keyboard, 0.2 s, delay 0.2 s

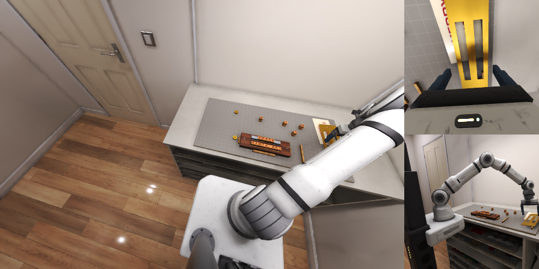R 753 649 364, 13 99 -5, 95 -14 -27, 99. Base. Camera 1574, 0 84 54, 100 0 0

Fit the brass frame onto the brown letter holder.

> f1 w1
